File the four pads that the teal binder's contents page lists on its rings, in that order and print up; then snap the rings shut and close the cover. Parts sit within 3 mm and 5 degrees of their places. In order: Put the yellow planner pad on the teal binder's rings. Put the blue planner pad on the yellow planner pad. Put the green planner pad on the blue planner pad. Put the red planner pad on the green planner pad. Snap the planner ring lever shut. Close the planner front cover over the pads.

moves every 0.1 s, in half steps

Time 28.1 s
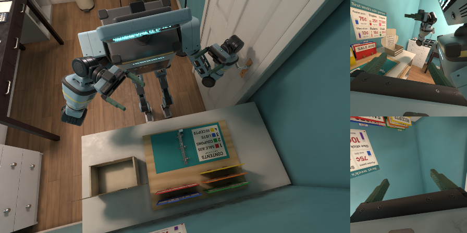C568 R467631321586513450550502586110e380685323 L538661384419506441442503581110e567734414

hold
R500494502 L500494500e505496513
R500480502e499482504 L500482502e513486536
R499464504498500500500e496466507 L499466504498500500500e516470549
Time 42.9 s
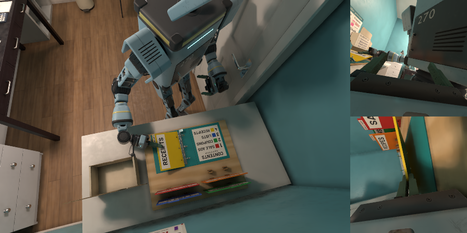C568 R486734294595526483473596494004e424707378 L546718390416452476480486597110e565720472

hold
hold
hold
R498500500500500500519
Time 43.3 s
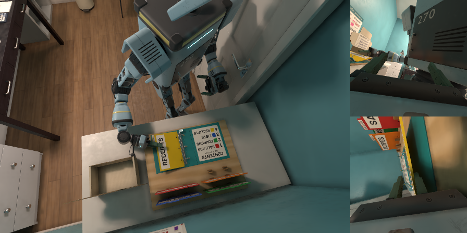C568 R486734294595526483473596494029e424707378 L546718390416452476480486597110e565720472

R494500499
R480498496
R463498492
R453498490
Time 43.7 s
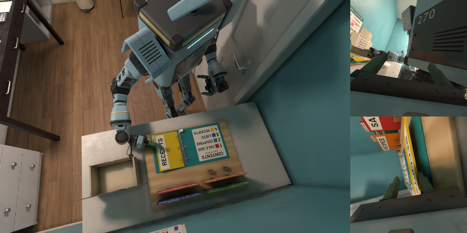C568 R482733293595526483473596494048e423706378 L546718390416452476480486597110e565720472

R449500489
R462498494495498503500
R487496503490494508500
R513488507482486515483
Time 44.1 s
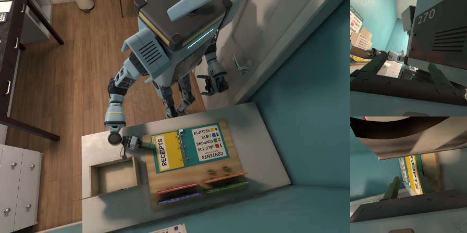C568 R474733292595528484470595490048e420704376 L545718390416452476480486597110e565720472

R536478504475478523500
R553468491469472530500
R562460477467466532500
R567456465466464534500
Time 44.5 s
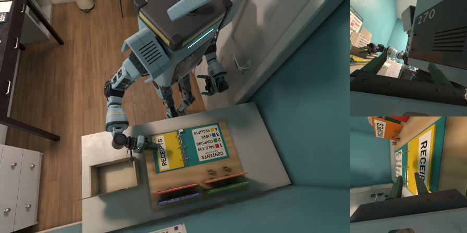C568 R485727291590544495457582463031e416701367 L545718390416452476480486597110e565720472

R567454455468462534500
R565450447470462532500
R562450440470462532500
R557450435470462532500
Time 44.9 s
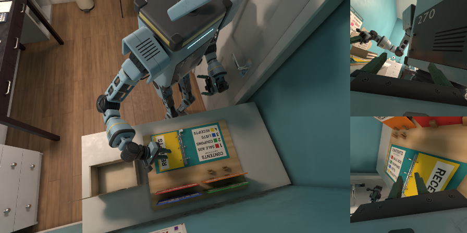C568 R499717279575565507455559433031e415693339 L545718390416452476480486597110e565720472

R555448428471460531500
R544452430474464527500
R530460437478470524500
R523466443482472519500e541438425
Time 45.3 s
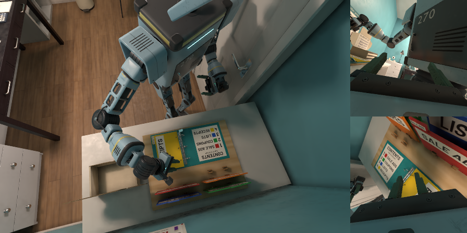C568 R508707265557581511466536413031e423677312 L546718390416452476480486597110e565720472

R519466441480472516500
R512466433480470516500
R509468428480468516500
R498468416479462514500
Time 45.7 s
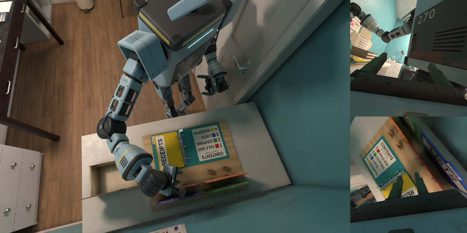C568 R511700251544589511484519403031e436670300 L545718390416452476480486597110e565720472

R482472402477458513500
R470482403479460512500
R465498417482464508500
R470508440484474507500
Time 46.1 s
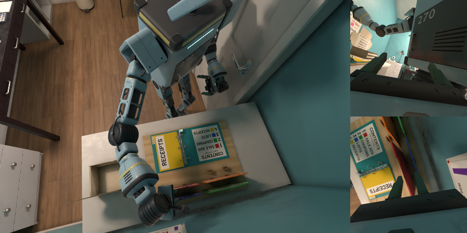C568 R507696233534593509510506401031e451662292 L546718390416452476480486597110e565720472

R479510463489484506500
R490508481493492503500
hold
hold
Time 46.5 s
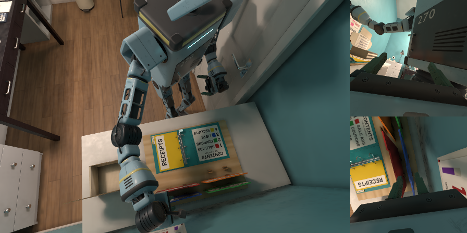C568 R503698226531595507521500402031e454660290 L546718390416452476480486597110e565720472

hold
R500510500500500502500
R500522498
R500538498500500502500
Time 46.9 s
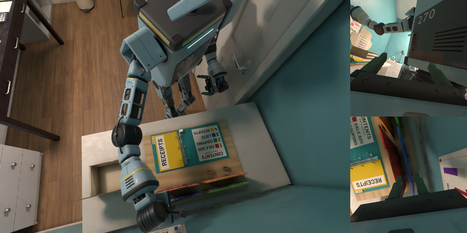C568 R503701225530595507521500402031e454661291 L546718390416452476480486597110e565720472

R498548498500498502500
R498554500500498502500
R500550500
R500540500
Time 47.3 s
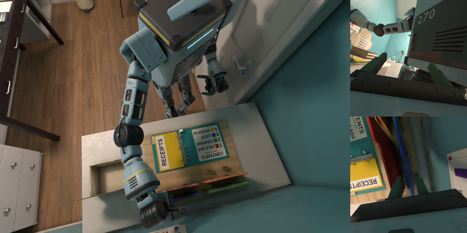C568 R503712225528596507522500402031e455665292 L545718390416452476480486597110e565720472

R500528500500500500468
R500512500
R500504500
hold
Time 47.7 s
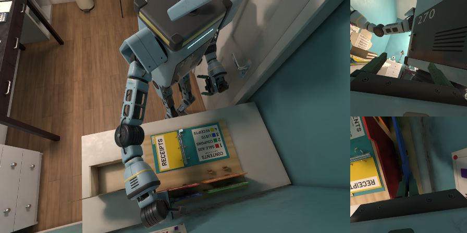C568 R502715225528596507522501402005e456666292 L546718390416452476480486597110e565720472

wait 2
R500498498
R500486498
R500470500
R500446500498502500500
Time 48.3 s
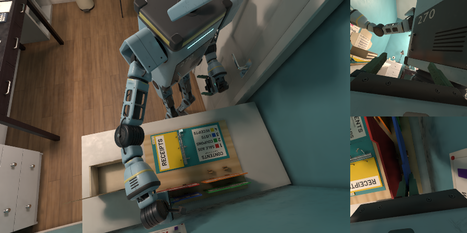C568 R502712225528596507522501403005e456665292 L546718390416452476480486597110e565720472

R500426498498504498500
R505408495500510492500
R510398494501516486500
R515388495503524478500
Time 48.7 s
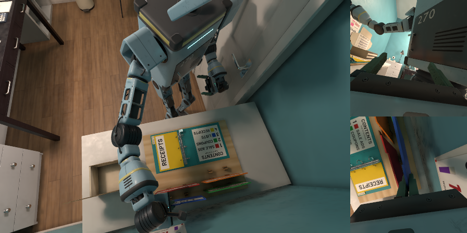C568 R504693224534594505515500401005e454660290 L546718390416452476480486597110e565720472

R519386498506532475500
R521394509511536470500
R522410521513538468500e468498507
R521436537517536469500
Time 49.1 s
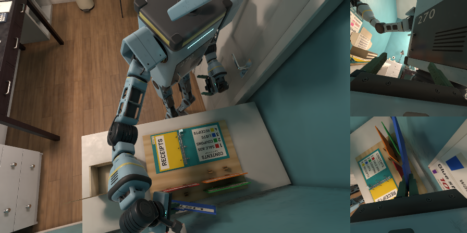C568 R508671226553585498489505401005e450657290 L546718390416452476480486597110e565720472

R519464553521530470500
R515494563524526473500e434534533
R512510568524522473500
R509522574526518475500e449558544
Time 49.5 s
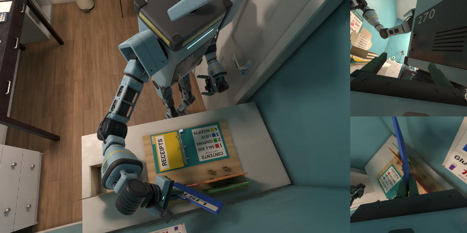C568 R511668239569572498471525408005e436663297 L545718390416452476480486597110e565720472

R504534577527516477500e476588552
R499548578529518478500e491604561
R491558580532518476500e485602577
R484568584536520477500e482600594
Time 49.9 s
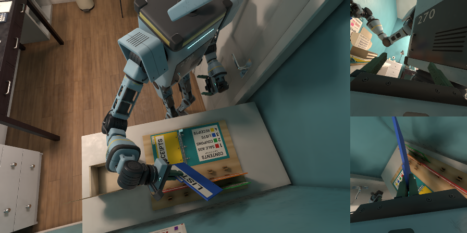C568 R511676256581559502466549420005e432684311 L546718390416452476480486597110e565720472

R475572585536520477500
R470574583538520477500
R461574575538520477500
R456574570540522478500
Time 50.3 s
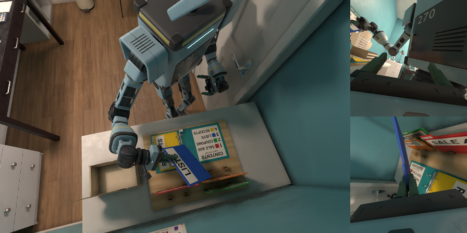C568 R504692274590544502465574443005e428702336 L546718390416452476480486597110e565720472

R451574565539524480500
R446576562539524482500
R445578556537522481500
R448582552534522483500
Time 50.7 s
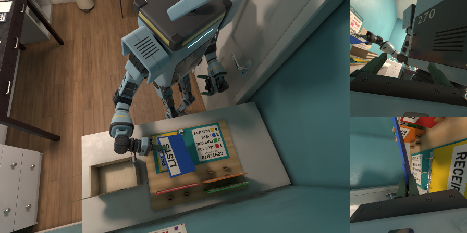C568 R493708287595531495469591474005e428710362 L545718390416452476480486597110e565720472

R455582546530520486500
R468574536523514491500
R482558525513508495500
R493540515507504497500
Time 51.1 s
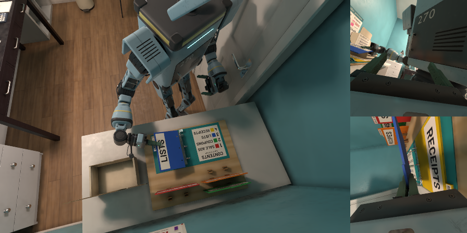C568 R485723295596524489475597494005e431711378 L545718390416452476480486597110e565720472

R498522508502502498500
hold
hold
hold
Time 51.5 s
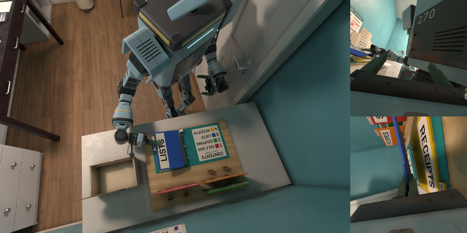C568 R485726296596524488475597495005e432712379 L546718390416452476480486597110e565720472

hold
R502502498500498500500
R502506498502496500500
R502512498
R500516500500498498500
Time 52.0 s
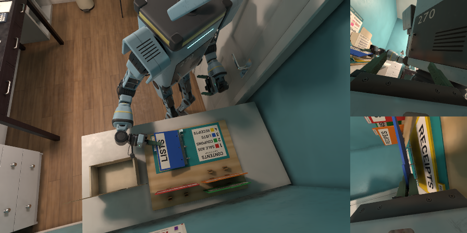C568 R486727296596525490475597495005e432712378 L546718390416452476480486597110e565720472

R500520502
R500520500
R500516500
R500512500
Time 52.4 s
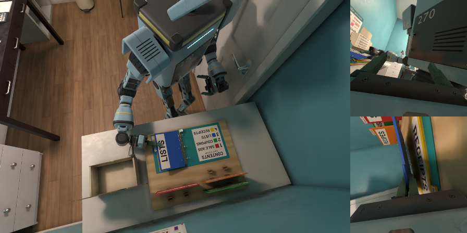C568 R485731296597524491476597495005e433712377 L545718390416452476480486597110e565720472

hold
hold
hold
R500500500500500500522
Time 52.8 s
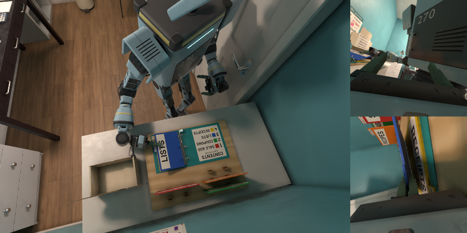C568 R485732296597524491476597495005e433712377 L546718390416452476480486597110e565720472

hold
hold
hold
R498500500500500500517
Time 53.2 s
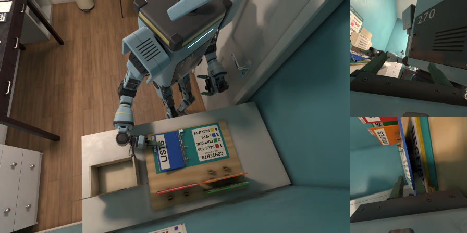C568 R485732296597524491476597495033e433712377 L546718390416452476480486597110e565720472

R494500499
R480498496
R465498492
R455500490
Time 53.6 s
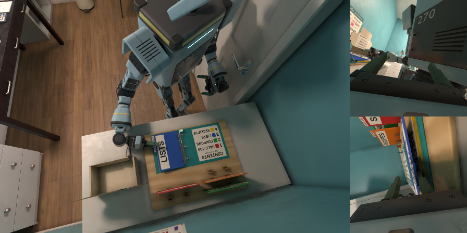C568 R480732295597524491475597495044e431711376 L546718390416452476480486597110e565720472

R451500489
R465498492498500502500
R488492499491500504500
R518482502484496509488
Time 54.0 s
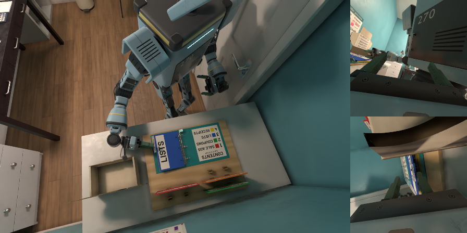C568 R475731294596526490473596491044e428710375 L545718390416452476480486597110e565720472

R544472497479488512500
R565464485472480514500
R582456473465474519500e508506442
R587452466465470521500e510504418
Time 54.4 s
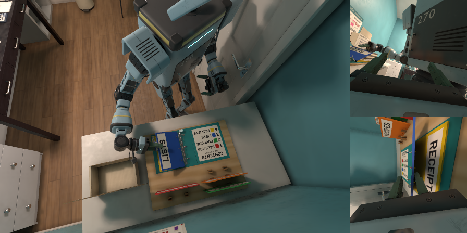C568 R489723290593536499466587465032e429711368 L545718390416452476480486597110e565720472

R589450460465468519500
R588450454465466519500
R586448451465464519500
R584452451467466519500
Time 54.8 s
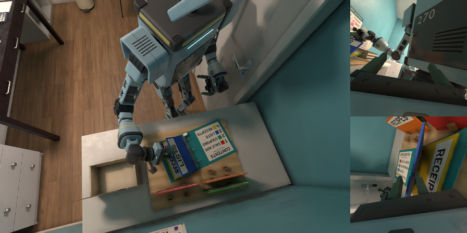C568 R508713280585551511467569436032e431708344 L545718390416452476480486597110e565720472

R583452448465466519500
R583454446465464519500e553454380
R582456444468466518500e567448388
R582460442467466519500e576442396
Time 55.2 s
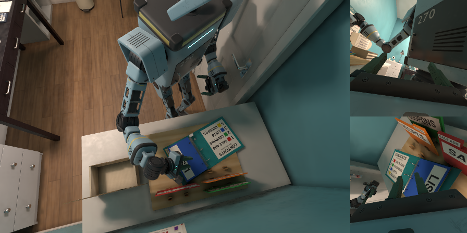C568 R527703268573566518479546414032e442698318 L546718390416452476480487597110e565720472

R582462442467466519500e586438404
R585464441467466519500
R585468439467466519500
R588476435467466519500
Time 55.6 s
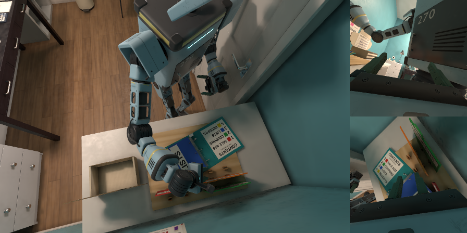C568 R545696255557580517499522402032e462683300 L545718390416452476480486597110e565720472

R590490434467466519500
R585502437471472518500
R580512444477478513500
R563514456482484508500
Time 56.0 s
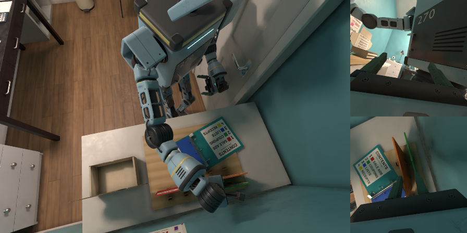C568 R562697242543589511518504402032e487667293 L546718390416452476480486597110e565720472

R543510472489490506500
R525506487493496503500
hold
hold
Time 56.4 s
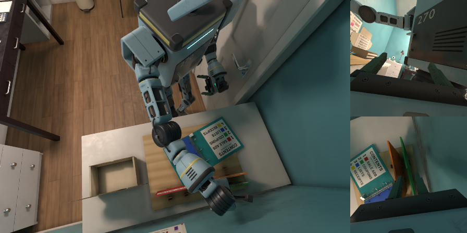C568 R566698239541591509521500402032e495661293 L546718390416452476480486597110e565720472

R502500500
hold
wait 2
R500510500
R500522500500498502500
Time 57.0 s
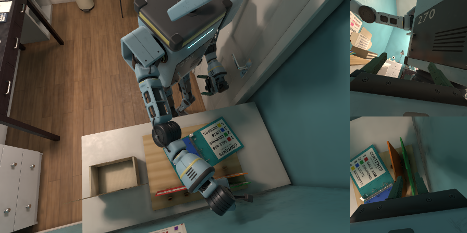C568 R566698239541591509521500402032e495661293 L546718390416452476480486597110e565720472

R500536500
R500548500500498502500
R498554500
R498550500
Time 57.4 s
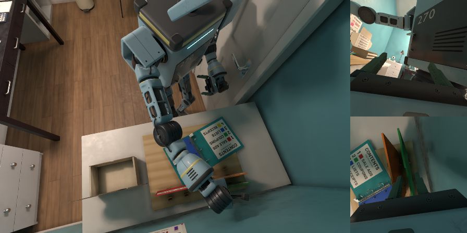C568 R566708239540591509522500403032e496664294 L546718390416452476480486597110e565720472

R498538500
R500528500500500500468
hold
R500504500
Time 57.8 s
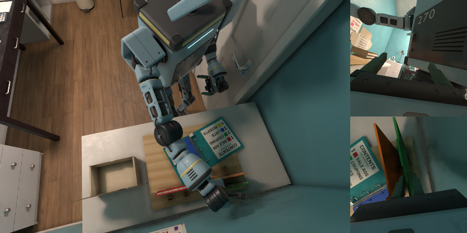C568 R566714239540591509522500402012e497665295 L546718390416452476480486597110e565720472

R500500500
hold
hold
R500498500
R500486500
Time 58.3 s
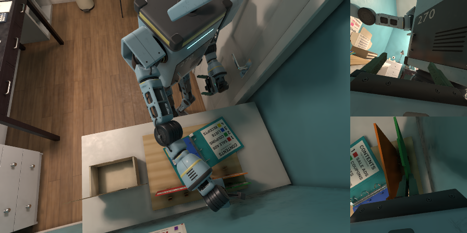C568 R566714239540591509522500403004e497665295 L546718390416452476480486597110e565720472

R500468500
R500448500
R498436500498502498500
R492422498497504495500
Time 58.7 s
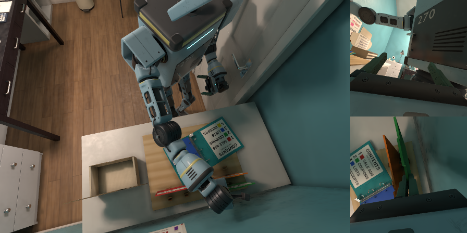C568 R565702239541591508521499402004e496663294 L546718390416452476480486597110e565720472

R486410499495504493500
R479394502494508489500
R474384505495510485500
R467382511499512484500
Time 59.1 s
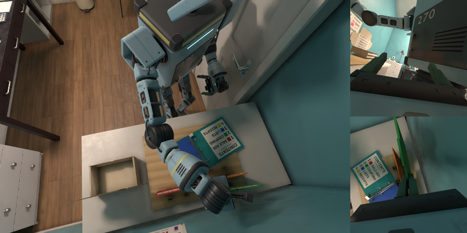C568 R561679239549587502514494401004e487662291 L546718390416452476480486597110e565720472

R464392517506514481500
R460420524512514480500
R458452532520512482500
R456488544529512482500
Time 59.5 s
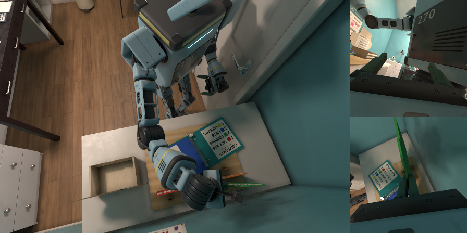C568 R552664245561579505503503400004e478663290 L546718390416452476480486597110e565720472

R452518553537514481500
R448550558545514481500e432576530
R448566560549514482500e431582544
R448580560551514482500
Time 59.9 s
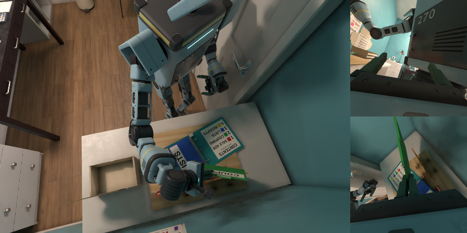C568 R541675258572566521495536407004e465679297 L545718390416452476480486597110e565720472

R448584558549516484500
R449588556548518486500
R447586554546518485500
R446582550546522485500
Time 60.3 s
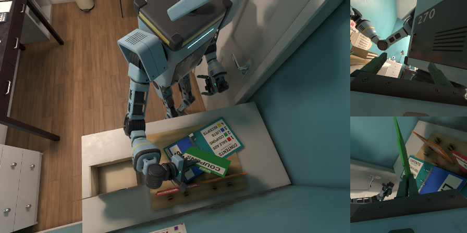C568 R529693270583548530489567426004e452696313 L546718390416452476480486597110e565720472

R443580547548526486500
R440574542548528488500
R439570536545530489500
R443570528545534491500e479540598
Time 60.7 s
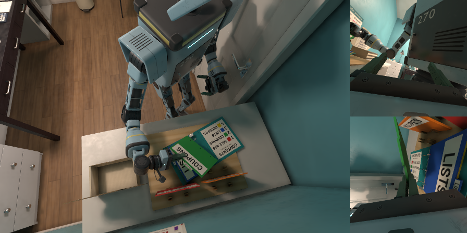C568 R516709279592530524482589458004e443709334 L546718390416452476480486597110e565720472

R449570520543534491500e491534590
R468570505536532494500
R485566495530526494500
R500552490519516496500
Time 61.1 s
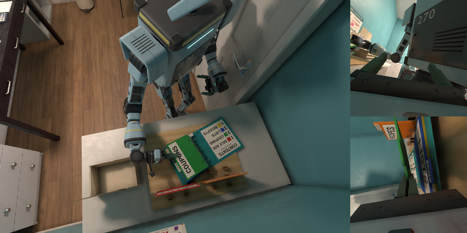C568 R510723280597521509480597487004e443714349 L545718390416452476480486597110e565720472

R506534489509506498500
R506518491
R503506497
hold
hold
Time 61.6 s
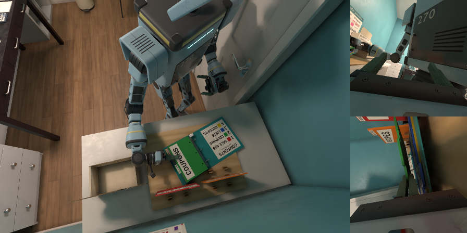C568 R511727278598521508480597488004e445715349 L546718390416452476480486597110e565720472

R502496502500500502500
R503492503497500505500
R507486506494500511500
R510484508493500515500
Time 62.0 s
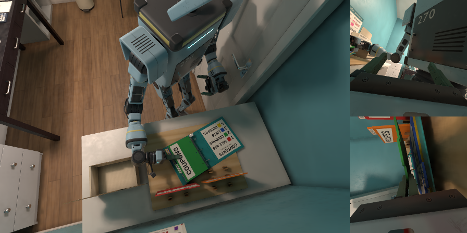C568 R512725279596525508476596486004e443715349 L546718390416452476480486597110e565720472

R509486506494500511500
R505490503496500507500
R503494503
hold
